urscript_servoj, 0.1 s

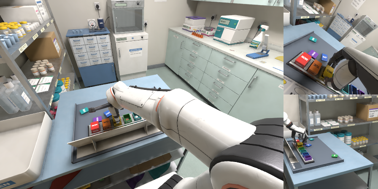R joints -14 -15 132 -26 31 19, 514 102 82, 1 0 -100, 100 0 1, 47, tips 22 33 176, 33 102 178, 9 102 178, -15 61 80, -31 59 73. Torso joints 395. Base. Camera 21 127 632, 72 -27 -64, -34 -94 0
servoj([-0.2427, -0.2604, 2.3100, -0.4586, 0.5495, 0.3397])
rq_move(166)
set_thumb([0.022, 0.033, 0.176])
set_index([0.033, 0.102, 0.178])
set_middle([0.009, 0.102, 0.178])
set_ring([-0.015, 0.061, 0.080])
set_little([-0.031, 0.059, 0.073])
set_torso([0.395])
set_base([0.000, 0.000, 0.0000])

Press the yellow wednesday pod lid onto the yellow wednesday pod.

servoj([-0.2447, -0.2570, 2.3050, -0.4627, 0.5569, 0.3383])
rq_move(194)
set_thumb([0.022, 0.044, 0.174])
set_index([0.033, 0.096, 0.177])
set_middle([0.009, 0.096, 0.177])
set_ring([-0.015, 0.062, 0.079])
set_base([0.000, 0.000, -0.0002])
